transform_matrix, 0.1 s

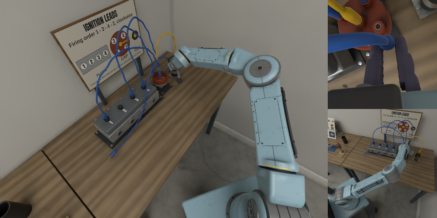R 810 50 167, 64 20 -74, 30 -95 0, 14. Base. Camera 123 258 711, 60 -13 -79, -29 -95 -6
matrix: 0.704 0.304 0.641 0.810 0.226 -0.953 0.203 0.050 0.673 0.002 -0.740 0.167; gripper: 0.014
base: 0.000 0.000 0.000

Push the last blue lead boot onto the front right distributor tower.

matrix: 0.691 0.304 0.655 0.824 0.224 -0.953 0.206 0.064 0.687 0.004 -0.727 0.168; gripper: 0.000
